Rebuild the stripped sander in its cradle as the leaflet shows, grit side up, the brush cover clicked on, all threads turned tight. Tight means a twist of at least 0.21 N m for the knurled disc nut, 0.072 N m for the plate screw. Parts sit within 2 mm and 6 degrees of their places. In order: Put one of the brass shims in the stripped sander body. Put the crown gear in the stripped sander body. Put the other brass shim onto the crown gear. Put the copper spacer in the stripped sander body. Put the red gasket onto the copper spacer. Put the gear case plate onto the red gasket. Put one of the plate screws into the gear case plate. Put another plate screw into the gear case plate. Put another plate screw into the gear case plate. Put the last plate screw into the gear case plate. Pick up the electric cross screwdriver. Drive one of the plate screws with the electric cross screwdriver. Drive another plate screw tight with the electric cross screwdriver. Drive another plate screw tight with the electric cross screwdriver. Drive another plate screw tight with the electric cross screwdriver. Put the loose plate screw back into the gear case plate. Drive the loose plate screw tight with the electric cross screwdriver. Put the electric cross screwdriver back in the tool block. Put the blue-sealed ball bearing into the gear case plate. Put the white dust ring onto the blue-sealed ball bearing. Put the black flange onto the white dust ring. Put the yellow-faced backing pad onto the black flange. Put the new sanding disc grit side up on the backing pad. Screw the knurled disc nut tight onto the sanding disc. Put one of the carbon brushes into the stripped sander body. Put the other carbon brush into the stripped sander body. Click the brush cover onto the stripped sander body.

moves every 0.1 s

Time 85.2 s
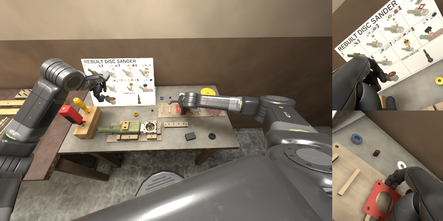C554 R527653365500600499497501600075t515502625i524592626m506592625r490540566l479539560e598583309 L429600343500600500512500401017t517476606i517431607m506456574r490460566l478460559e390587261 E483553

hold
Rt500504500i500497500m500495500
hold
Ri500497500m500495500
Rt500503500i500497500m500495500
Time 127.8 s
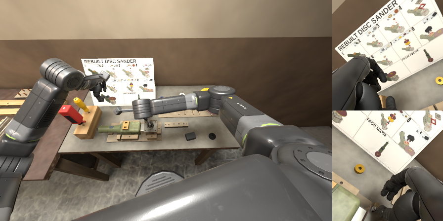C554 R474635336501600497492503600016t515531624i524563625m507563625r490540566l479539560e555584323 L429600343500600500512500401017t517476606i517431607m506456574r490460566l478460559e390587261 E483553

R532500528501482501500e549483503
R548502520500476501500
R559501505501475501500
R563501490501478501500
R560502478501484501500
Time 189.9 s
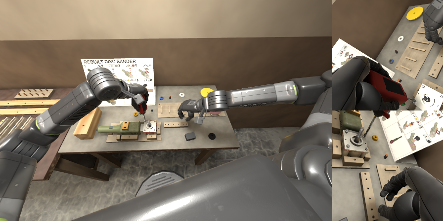C554 R526630331499600500421499561013t515533625i524561626m507561625r491541566l479539559e616550301 L473603332499600500452500412036t515479624i520428626m505428625r487430622l472433609e398582273 E483553

L499505499
L499506499500501500500
L499506499
hold
hold
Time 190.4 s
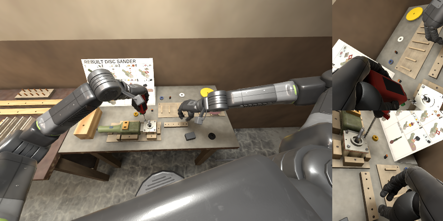C554 R526630332499600500421499561013t515533625i524561626m507561625r491541566l479539559e616550302 L473604332499600501452501412036t515479624i520428625m505428625r487430622l472433609e398583273 E483553

L499505499
L499505498499501501500
hold
hold
L498505499
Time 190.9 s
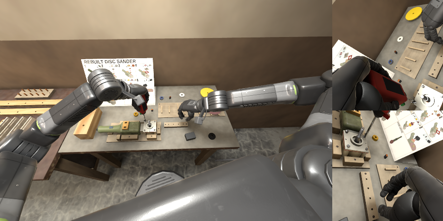C554 R526630331499600500421499561013t515533625i524561626m507561625r491541566l479539559e616550301 L473604332499600501451500413036t515479624i520428625m505428625r487430622l472433609e398583273 E483553

hold
hold
hold
L498505498499501500500
hold
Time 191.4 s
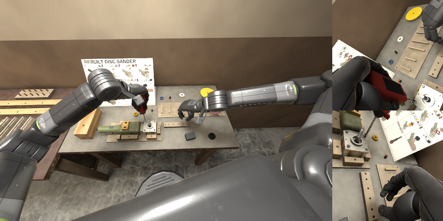C554 R526630331499600500421499561013t515533625i524561626m507561625r491541566l479539559e616550301 L473604332499600501451500413036t515479624i520428625m505428625r487430622l472433609e398583273 E483553

hold
L499505499
hold
L499505499499501500500
hold
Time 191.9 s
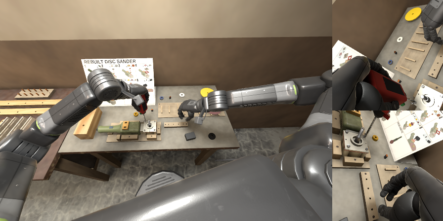C554 R526630331499600500421499561013t515533625i524561626m507561625r491541566l479539559e616550301 L473604332499600501450500413036t515479624i520428625m505428625r487430622l472433609e398583273 E483553

hold
hold
hold
L498505498499501500500
hold
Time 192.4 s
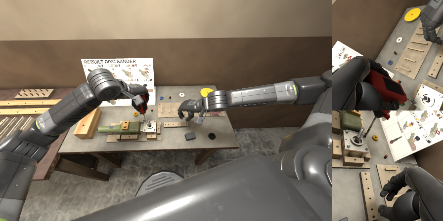C554 R526630331499600500421499561013t515533625i524561626m507561625r491541566l479539559e616550301 L473604332499600501449501414036t515479624i520428625m505428625r487430622l472433609e397583273 E483553

hold
L498506499
hold
L498505499499501501500t502463486m500512496
L499505498
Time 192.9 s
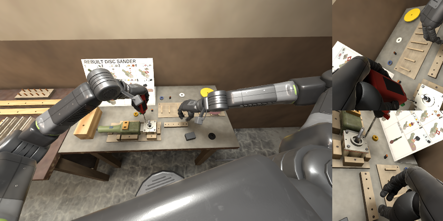C554 R526630331499600500421499561013t515533625i524561626m507561625r491541566l479539559e616550302 L473604332499600501449501414036t515479624i519428625m505428625r487430622l472433609e397583273 E483553

hold
L499505498499501500500
hold
hold
L498505499
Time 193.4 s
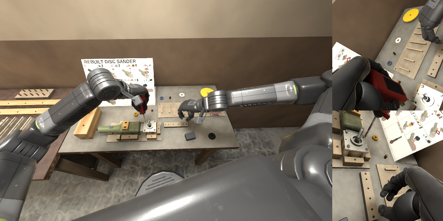C554 R526630331499600500421499561013t515533625i524561626m507561625r491541566l479539559e616550301 L473604332499600501448500415036t516479624i519428625m504428625r487430622l472433609e397582273 E483553

hold
L498506499499501500500
hold
L498505498
hold
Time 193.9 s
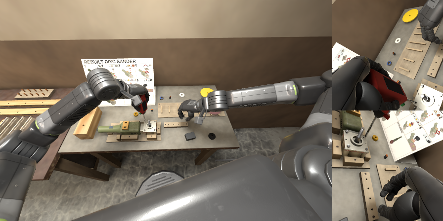C554 R526630331499600500421499561013t515533625i524561626m507561625r491541566l479539559e616550302 L473604332499600501447500415036t516479624i519428625m504428625r487430622l472433609e397582273 E483553

hold
Lt500463486i501521494m500511497
hold
hold
hold
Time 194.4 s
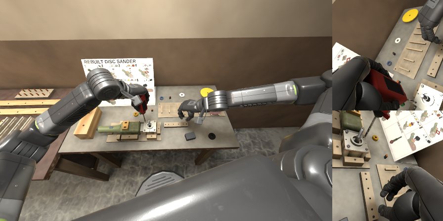C554 R526630331499600500421499561013t515533625i524561626m507561625r491541566l479539559e616550301 L473604332499600501447500415036t516479624i521428626m504428625r487430622l472433609e397582273 E483553

hold
hold
L499504499
L499497499
L499489499
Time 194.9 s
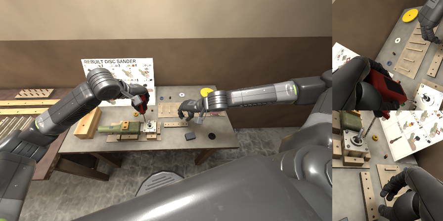C554 R526630331499600500421499561013t515533625i524561626m507561625r491541566l479539559e616550301 L473604332499600501447500415036t516479624i521428626m504428625r487430622l472433609e397582273 E483553

L499488499
hold
hold
hold
hold
L499497497500497500500
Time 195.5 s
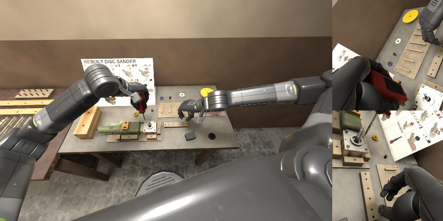C554 R526630331499600500421499561013t515533625i524561626m507561625r491541566l479539559e616550301 L473601332499600500447499415036t515479624i521428626m504428625r487430622l472433609e397581273 E483553

L499497496500494499500
L499499496501494499500
L499503497
L499503498500499501500
hold
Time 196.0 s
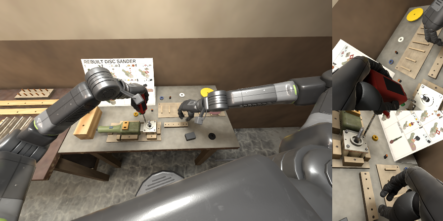C554 R526630331499600500421499561013t515533625i524561626m507561625r491541566l479539559e616550301 L473602331500600500452500412036t515479624i521428626m504428625r487430622l472433609e397582273 E483553

hold
hold
hold
L499499499
L499502499
L499504499
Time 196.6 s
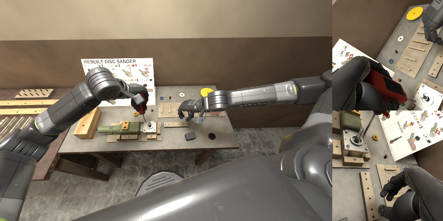C554 R526630331499600500421499561013t515533625i524561626m507561625r491541566l479539559e616550301 L473603331499600500452499412036t515479624i521428626m504428625r487430622l472433609e398582273 E483553

L500505498500501500500
L500505498
L499506498
L499506499
L499506499
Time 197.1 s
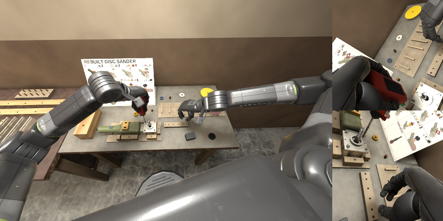C554 R526630331499600500421499561013t515533625i524561626m507561625r491541566l479539559e616550301 L473606331499600500452500412036t515479624i521428626m504428625r487430622l472433609e397584272 E483553

L499504499500501500500
hold
L499504498
hold
L499504498
L498505499
L498505499499501500500
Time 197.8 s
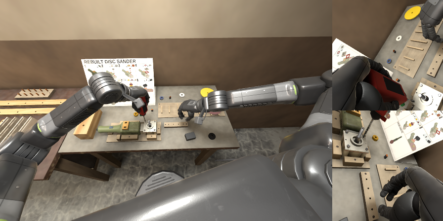C554 R526630331499600500421499561013t515533625i524561626m507561625r491541566l479539559e616550301 L473606331499600501451500413036t515479624i521428626m504428625r487430622l472433609e397584272 E483553

hold
hold
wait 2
L499505498500501500500
hold
hold
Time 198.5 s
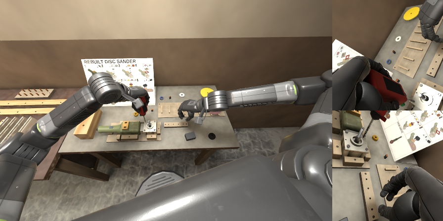C554 R526630331499600500421499561013t515533625i524561626m507561625r491541566l479539559e616550301 L473606331499600501449501414036t515479624i521428626m504428625r487430622l472433609e397584272 E483553

hold
L499505499499501500500
hold
L498504499
hold
L498505499
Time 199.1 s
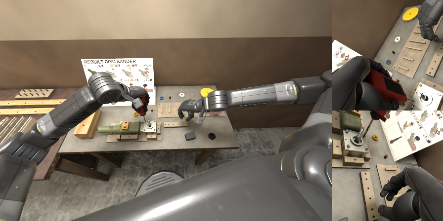C554 R526630331499600500421499561013t515533625i524561626m507561625r491541566l479539559e616550301 L473606331499600501448501414036t515479624i521428626m504428625r487430622l472433609e397584272 E483553

hold
L499505499499501500500
hold
hold
hold
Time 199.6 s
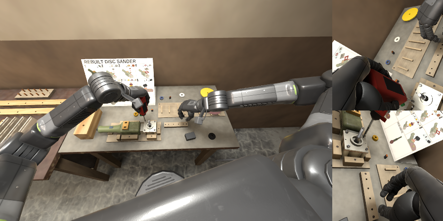C554 R526630331499600500421499561013t515533625i524561626m507561625r491541566l479539559e616550301 L473606331500600501448500415036t515479624i521428626m504428625r487430622l472433609e397584272 E483553

hold
hold
hold
L498505498
hold
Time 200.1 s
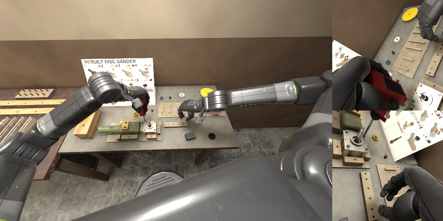C554 R526630331499600500421499561013t515533625i524561626m507561625r491541566l479539559e616550301 L473606331500600501448500415036t515479624i521428626m504428625r487430622l472433609e397584272 E483553

L498505498500501500500
hold
hold
L498505499499501500500
hold
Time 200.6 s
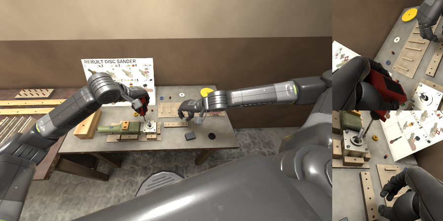C554 R526630331499600500421499561013t515533625i524561626m507561625r491541566l479539559e616550302 L473606331500600501447501415036t515479624i521428626m504428625r487430622l472433609e397584271 E483553

hold
hold
hold
hold
hold
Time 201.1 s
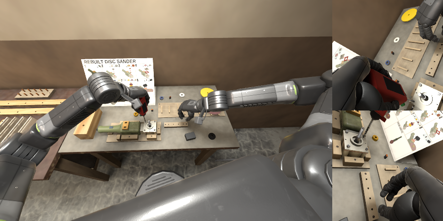C554 R526630331499600500421499561013t515533625i524561626m507561625r491541566l479539559e616550301 L473606331500600501447501415036t515479624i521428626m504428625r487430622l472433609e397584271 E483553

hold
L499502499
L499491499
L499479499
L499478499
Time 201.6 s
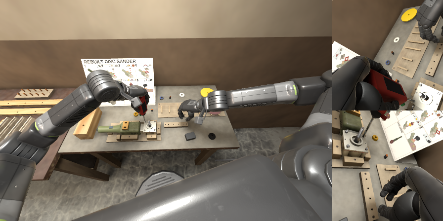C554 R526630331499600500421499561013t515533625i524561626m507561625r491541566l479539559e616550301 L473604331500600500447500415036t515479624i521428626m504428625r487430622l472433609e397582272 E483553

hold
hold
hold
hold
L499498500500496500500
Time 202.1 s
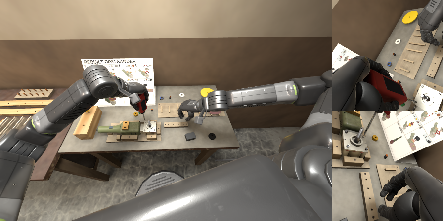C554 R526630331499600500421499561013t515533625i524561626m507561625r491541566l479539559e616550301 L473601331500600500447500415036t515479624i521428626m504428625r487430622l472433609e397581273 E483553

L498499500500493501500
L498501499500494501500
L498503499
hold
hold
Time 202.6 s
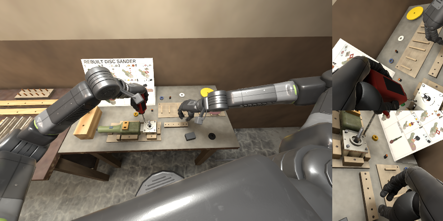C554 R526630331499600500421499561013t515533625i524561626m507561625r491541566l479539559e616550301 L473602331499600500452499412036t515479624i521428626m504428625r487430622l472433609e397582273 E483553

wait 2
L500501498
L500503498
L499505498
L499505499
L499506499500501500500
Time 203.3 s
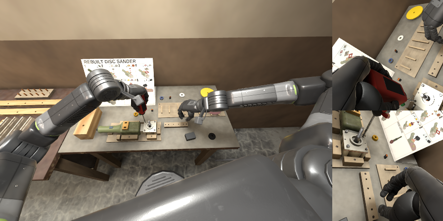C554 R526630331499600500421499561013t515533625i524561626m507561625r491541566l479539559e616550301 L473604331499600500452500412036t515479624i521428626m504428625r487430622l472433609e397583272 E483553

L499507498
L499503499
L499502499
L499503499
L499504498500501500500
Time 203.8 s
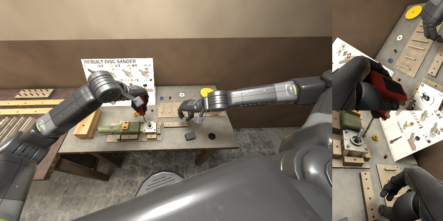C554 R526630331499600500421499561013t515533625i524561626m507561625r491541566l479539559e616550301 L473606331499600500452499413036t515479624i521428626m504428625r487430622l472433609e397584272 E483553

hold
L499502498
L499503499
L499504499
L499504499499501500500
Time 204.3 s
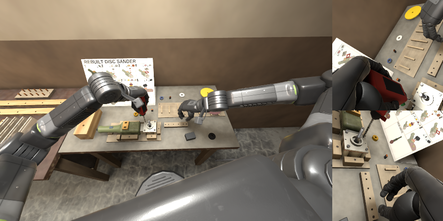C554 R526630331499600500421499561013t515533625i524561626m507561625r491541566l479539559e616550301 L473606331499600501451500413036t515479624i521428626m504428625r487430622l472433609e397584272 E483553

hold
L498505499
hold
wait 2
L499504498499501500500
hold
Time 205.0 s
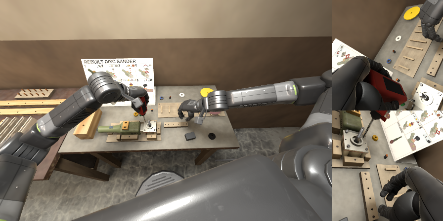C554 R526630331499600500421499561013t515533625i524561626m507561625r491541566l479539559e616550301 L473606331499600501450500414036t515479624i521428626m504428625r487430622l472433609e397584272 E483553

hold
L498505499t502464487i499521494m501512496r502506498
L498505499500501501500
hold
hold
hold
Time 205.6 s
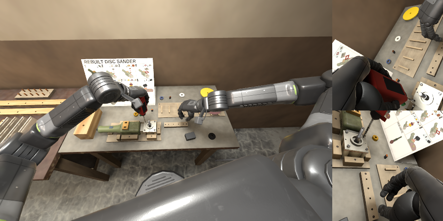C554 R526630331499600500421499561013t515533625i524561626m507561625r491541566l479539559e616550302 L473606331499600501449500414036t516479624i521428626m505428625r488430622l472433609e397584271 E483553

Lr501505499
L499504499499501500500
hold
hold
hold
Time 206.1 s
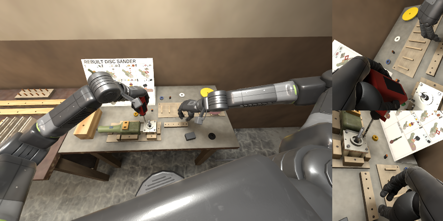C554 R526630331499600500421499561013t515533625i524561626m507561625r491541566l479539559e616550301 L473606331499600501448500415036t516479624i521428626m505428625r488430622l472433609e397584271 E483553

hold
L498505499
hold
hold
hold
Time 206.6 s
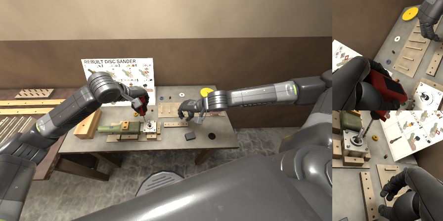C554 R526630331499600500421499561013t515533625i524561626m507561625r491541566l479539559e616550302 L473606331499600501448500415036t517479624i521428626m505428625r488430622l472433609e397584271 E483553

hold
L499504499499501500500
hold
hold
L498505498
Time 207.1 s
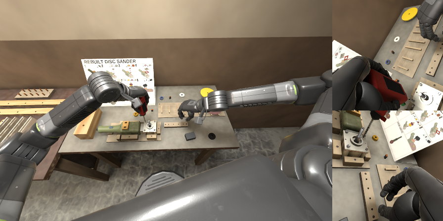C554 R526630331499600500421499561013t515533625i524561626m507561625r491541566l479539559e616550301 L473606331499600500447500415036t517479624i521428626m505428625r488430622l472433609e397584271 E483553

hold
hold
L499504499t499463486
L499504499500501501500
L499505499
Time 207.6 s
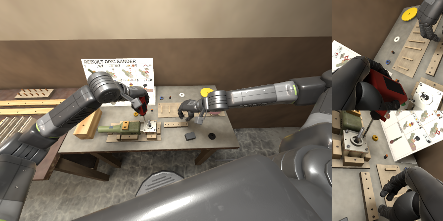C554 R526630331499600500421499561013t515533625i524561626m507561625r491541566l479539559e616550301 L473606331499600501447500415036t516479624i521428626m505428625r488430622l472433609e397584271 E483553

hold
hold
hold
L498504499
hold
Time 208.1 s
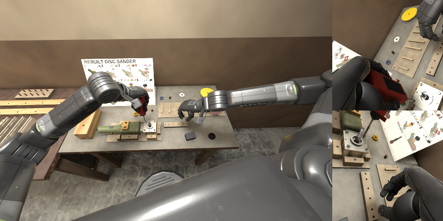C554 R526630331499600500421499561013t515533625i524561626m507561625r491541566l479539559e616550301 L473606331499600501447500415036t516479624i521428626m505428625r488430622l472433609e397584271 E483553

hold
hold
hold
hold
hold
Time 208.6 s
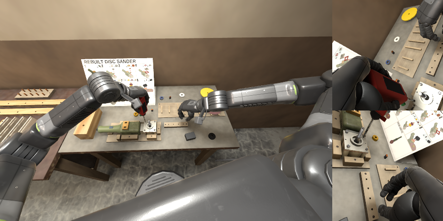C554 R526630331499600500421499561013t515533625i524561626m507561625r491541566l479539559e616550301 L473606331499600501447500415036t516479624i521428626m505428625r488430622l472433609e397584271 E483553

L498491499
L498479499
L499478500
L500486499
hold
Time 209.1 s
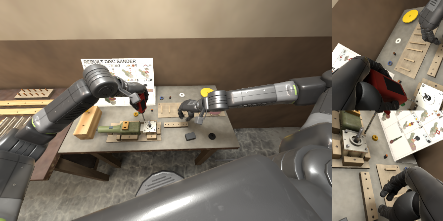C554 R526630331499600500421499561013t515533625i524561626m507561625r491541566l479539559e616550301 L473601331499600500447500415036t515479624i521428626m505428625r488429622l472433609e397581273 E483553

hold
hold
L500498499500496499500
L502499499500493499500
L502501498500494499500
L501503498
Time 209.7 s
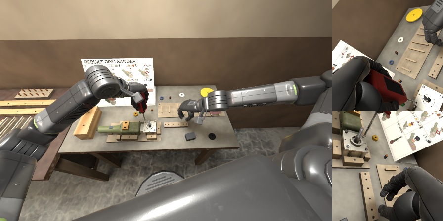C554 R526630331499600500421499561013t515533625i524561626m507561625r491541566l479539559e616550301 L473601331500600500452500412036t515479624i521428626m505428625r488429622l472433609e398582273 E483553

L500502498
hold
hold
hold
L499499499
L499502499
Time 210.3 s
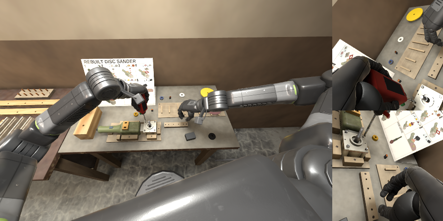C554 R526630331499600500421499561013t515533625i524561626m507561625r491541566l479539559e616550301 L473602331500600500452500412036t515479624i521428626m505428625r488429622l472433609e398582273 E483553

L499504499
L499506498
L499505498
L499506498
L499506499499501500500
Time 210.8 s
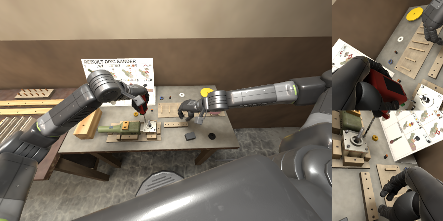C554 R526630331499600500421499561013t515533625i524561626m507561625r491541566l479539559e616550301 L473604331500600501452501412036t515479624i521428626m505428625r488429622l472433609e398583272 E483553

L499506499
hold
L499502498
L499501498
L499502498500501500500
